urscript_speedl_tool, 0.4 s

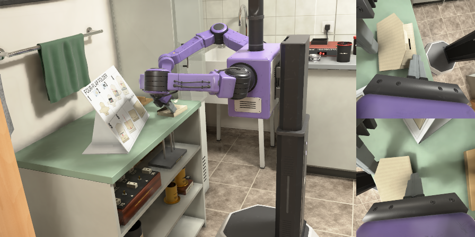R -126 588 1792, -17 95 -26, -85 -1 52, 0. L -68 588 1699, 45 79 42, 67 1 -74, 0. Base. Camera 626, -3 35 94, 100 8 0

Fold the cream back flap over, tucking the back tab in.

speedl(in_tool([0.013, 0.055, -0.042, 0.00, 0.00, 0.00]), a=5) # right
rq_move(254) # right
speedl(in_tool([0.000, 0.000, 0.000, 0.00, 0.00, 0.00]), a=5) # left
rq_move(254) # left
set_base([0.000, 0.000, 0.000])
